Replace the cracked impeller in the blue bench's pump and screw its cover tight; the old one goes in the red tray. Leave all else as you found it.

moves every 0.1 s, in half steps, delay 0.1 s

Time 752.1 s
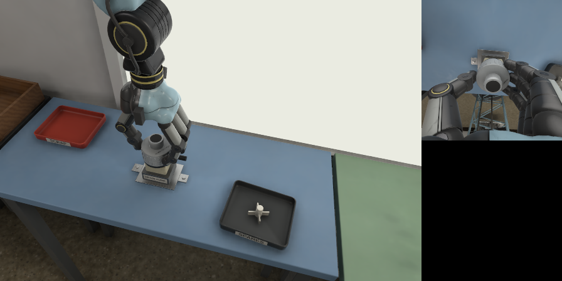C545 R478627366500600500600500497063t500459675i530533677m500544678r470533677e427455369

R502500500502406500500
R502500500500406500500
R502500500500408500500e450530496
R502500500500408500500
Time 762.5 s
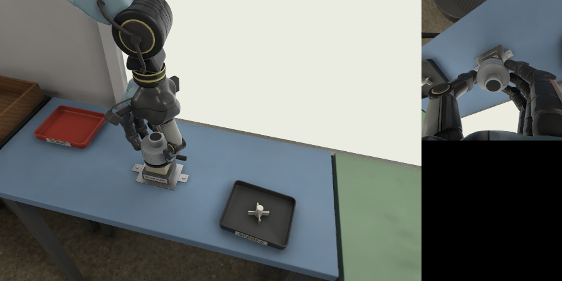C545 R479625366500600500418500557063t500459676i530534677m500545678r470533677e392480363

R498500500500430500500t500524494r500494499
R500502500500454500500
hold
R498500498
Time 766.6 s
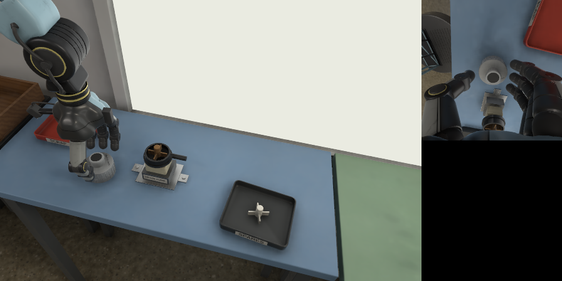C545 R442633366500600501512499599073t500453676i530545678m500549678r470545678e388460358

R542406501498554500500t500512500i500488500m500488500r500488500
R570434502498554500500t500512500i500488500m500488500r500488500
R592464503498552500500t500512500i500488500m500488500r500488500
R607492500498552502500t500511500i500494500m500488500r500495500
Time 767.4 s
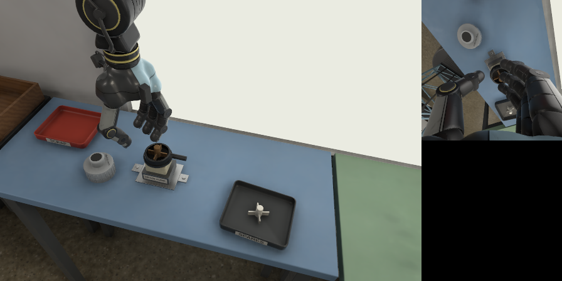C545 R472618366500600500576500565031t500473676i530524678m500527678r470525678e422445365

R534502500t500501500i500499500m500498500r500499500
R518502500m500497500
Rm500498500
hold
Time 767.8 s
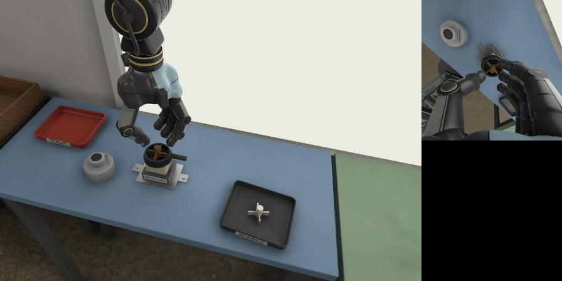C545 R478618366499600500584500555026t500475676i530523678m500524678r470524678e427446366

hold
hold
hold
R500512500500502500500
R502524498500504500500
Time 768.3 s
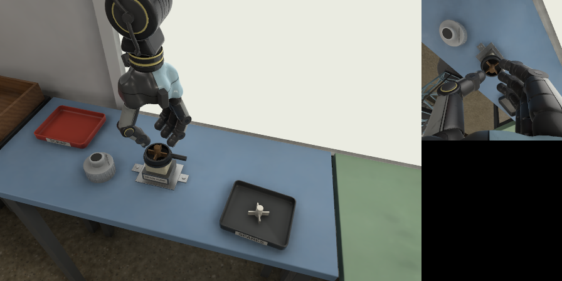C545 R478619366500600500584500555026t500475676i530523678m500524678r470524678e427446366

R502532498500506500500
R500532500t500502500i500498500m500498500r500498500
R498526500t500505500i500494500m500495500r500495500
R498518498r500495500
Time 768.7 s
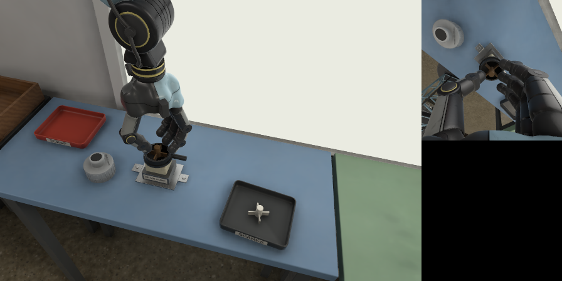C545 R478625366500600500585500552023t500476676i530522678m500522678r470522678e427452368

R500510500t500505500i500494500m500495500r500495500
R500506500t500505500i500495500m500495500r500495500
Rt500501500i500499500m500499500r500499500
R500502500t500503499i500498499m500498499r500498499
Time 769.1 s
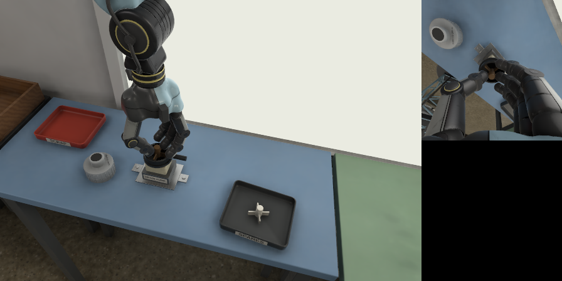C545 R478626366500600500585500552013t500481676i530516678m500517678r470517678e427454369

Rt500504498i500497499m500498499r500498499
hold
hold
R500492500
R500484500
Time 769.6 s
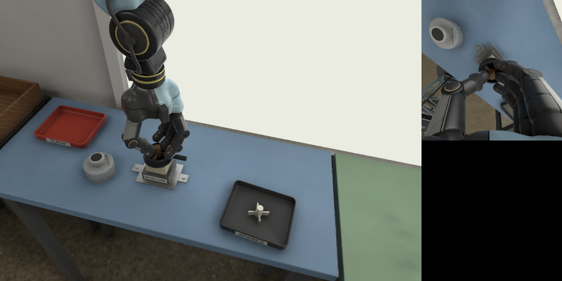C545 R478627366500600500585500553011t500482675i530513677m500517678r470515677e427454369

R500474500
R498466500t500502500m500497499e491470489
R489456505
R472452515
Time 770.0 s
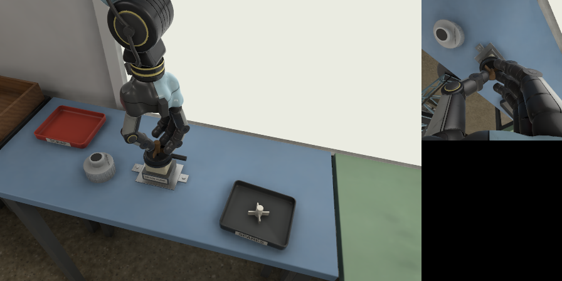C545 R478621366500600500585500552011t500483675i530513677m500517678r470515677e426447366

R437468537r500499500
R403490555t500503499m500496499
R380506567e414498480
R377508568e404510479
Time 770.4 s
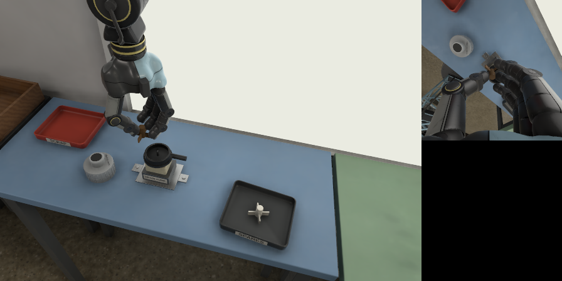C545 R464616374500600500585500552011t500483675i530513677m500517678r470514677e415442362

R378510564e400518476
R382508567
R380510567
R380510567e401534468
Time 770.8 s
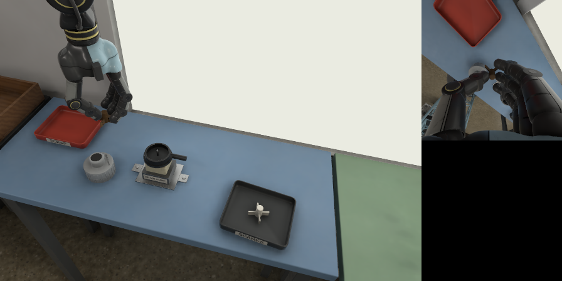C545 R440618388500600500585500552011t500483675i530513677m500517678r470514677e396446357

R382516565
R388528562
R410562550
R435592537e465598504
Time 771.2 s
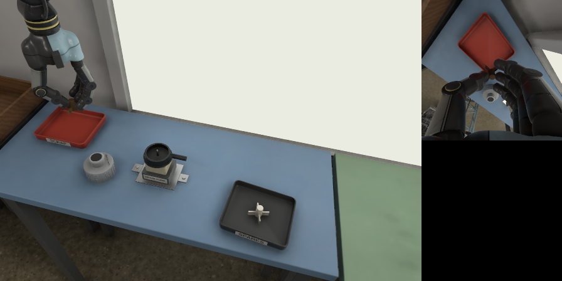C545 R417622401500600500585500552011t500483675i530513677m500517678r470514677e379457352

R468596518e486594513
R487578507e502568514
R502550500e514540516
R504532498e513524512
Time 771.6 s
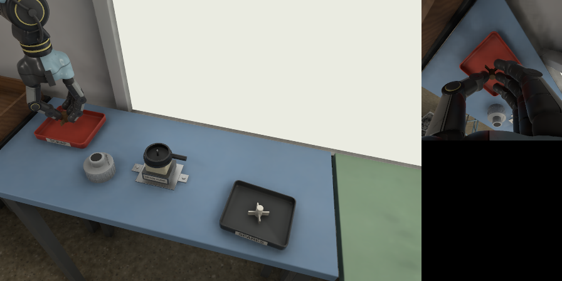C545 R410638404500600500585500553011t500483675i530513677m500517678r470514677e376471353

R502518500e509512507
R500510500500500500500t500502500m500497499e507504505
R500506500t500501500m500499500e504504502
R502504500t500499500m500501500
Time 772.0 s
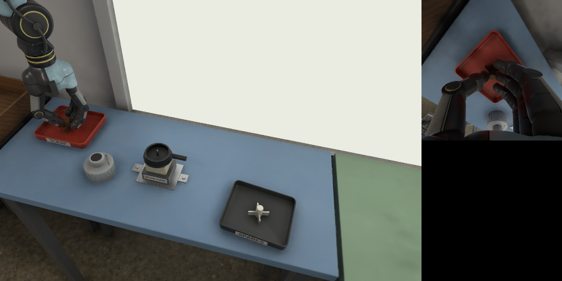C545 R411643404500600500585500553011t500483675i530513677m500517678r470514677e378475355

Ri500501500r500501500
Rt500499500i500502500m500501500r500502500
Rt500498500m500501500
Rt500496500i500504500m500503500r500504500
Rt500493500i500509500m500506500r500507500
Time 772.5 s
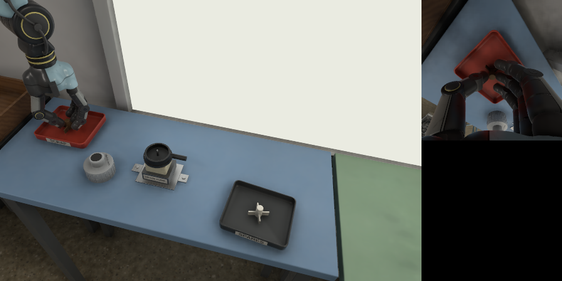C545 R411643404500600500585500552015t500481675i530514677m500519678r470516677e378475355

Rm500505500
Ri500506501m500503500r500505501
Ri500503501
R500494500
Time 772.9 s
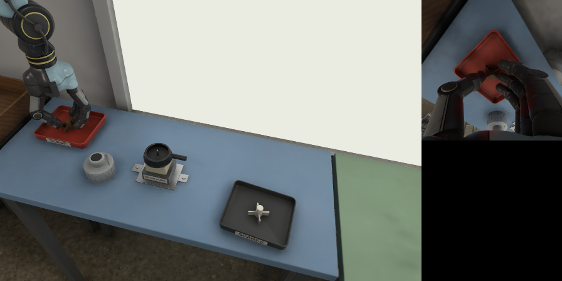C545 R411643404500600500585500552026t500475675i530522678m500524678r470522678e378475355

R500484500r500501500
R500464500
R502442498
R508410497500498500500e492424481
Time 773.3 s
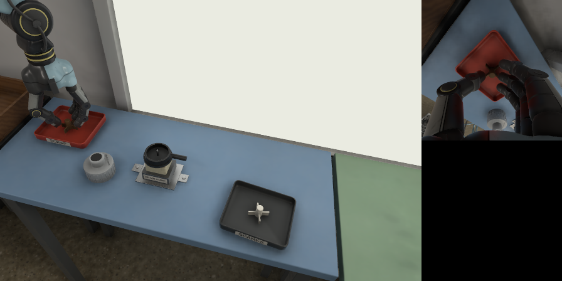C545 R411640404500600500585500553026t500475675i530523678m500524678r470523678e378472355

R521392488500496500500e497408477
R551400474500496500500
R583426457498496500500
R609462446498494500500
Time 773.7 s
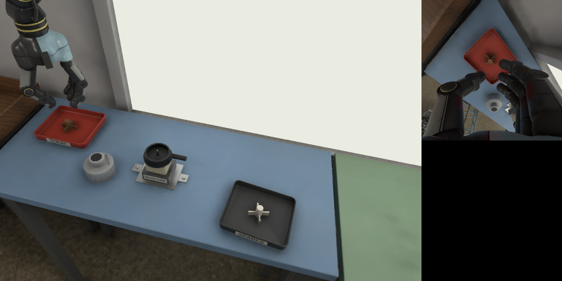C545 R417620400500600501584500554026t500475675i530523678m500524678r470523678e382450352

R618486441498494500500e585460530
R620498437498494500500e595474535
R618500437498494500500e599478534
R620498439e607480530
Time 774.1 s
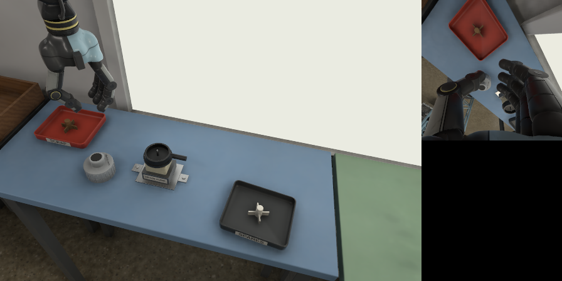C545 R440616389500600500582500558026t500475675i530523678m500524678r470523678e402443359

R620500437500496500500e606488526
R620498439500496500500
R618500437498494500500
R618502439498494500500e588506518
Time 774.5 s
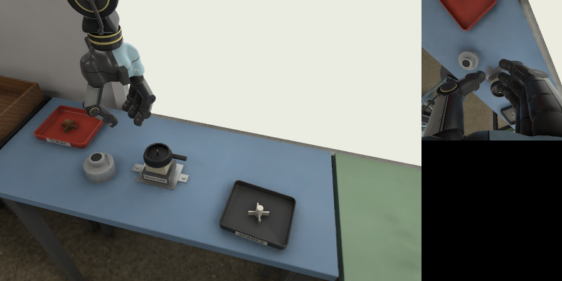C545 R464616377500600501580500560026t500475675i530523678m500524678r470523678e423441364

R620502439500494500500e585510516
R620500437500496500500e581512513
R618498437500496498500e579518511
R618500439500494498500e579520509
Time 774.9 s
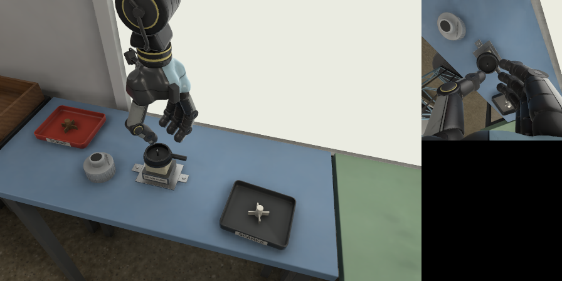C545 R488616364500600500577500563026t500475675i530523678m500524678r470523678e440444366

R618500439500494500500e584522508
R620500437500494500500
R620500439500496500500
R618502437500496500500
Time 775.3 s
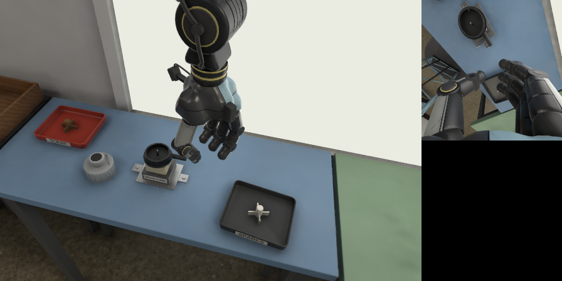C545 R511616352500600501574500567026t500475675i530523678m500524678r470523678e457448367

R614510439498496500500
R603536447500494498500e585558498
R581564457500494498500e572580502
R549572475500494498500
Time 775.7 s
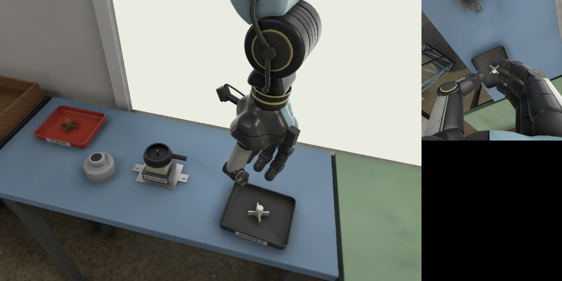C545 R533621340500600500572500569026t500475675i530523678m500524678r470523678e475459367

R521560488
R502542496500498498500
R498526500
R498512502
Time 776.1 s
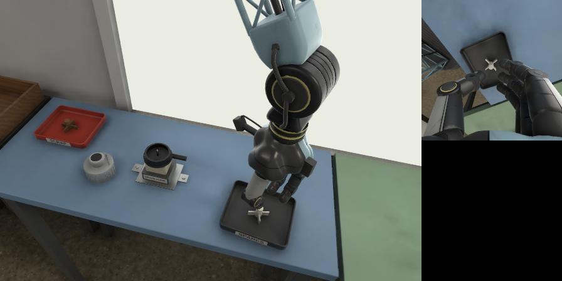C545 R537632338500600500570500571026t500475675i530523678m500524678r470523678e479468367

R500504502
hold
hold
hold
R498510500
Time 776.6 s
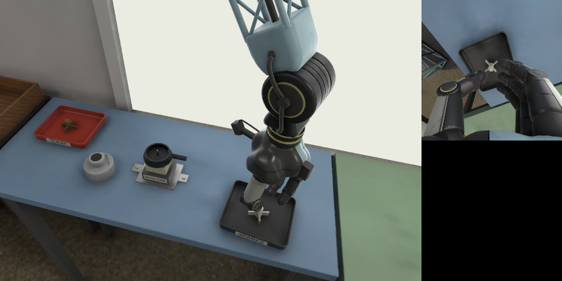C545 R537633338500600500570500571026t500475675i530523678m500524678r470523678e479468367

R496520498
R496526498
R498526500500502500500
R498526500
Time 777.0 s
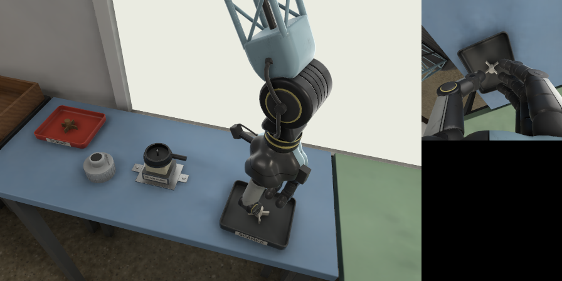C545 R537637338500600500570500571026t500475675i530523678m500524678r470523678e480472368

R498526500t500501500i500498500m500498500r500498500
R498522500t500504500i500495500m500495500r500495500
R500516500m500495500
R500510500t500504500i500495500m500495500r500495500
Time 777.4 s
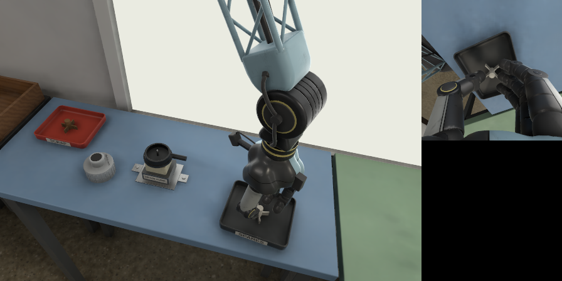C545 R537642338500600500571500570022t500476675i530520678m500521678r470521678e481476368

R500506500t500504500i500495500m500495500r500495500
Rt500504500m500495500
Rt500504501r500497500
R500500498t500501500m500499500r500499500
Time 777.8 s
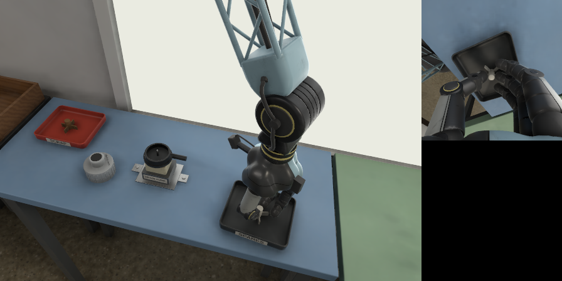C545 R537643338500600500571500570012t500481676i530515678m500516679r470515678e481477368

Rt500503499i500498499m500498499r500499499
Rt500503498m500497498r500499499
Rt500504498i500496499m500495498r500497499
hold
R500494500
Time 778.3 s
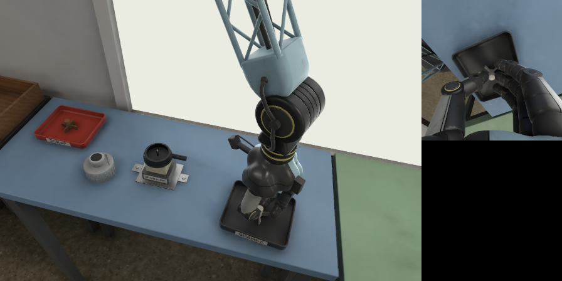C545 R537643338500600500571500570011t500482675i530512677m500516678r470513677e481477368

R500486500
R500468500
R500448500e488456499
R496420504e480430496
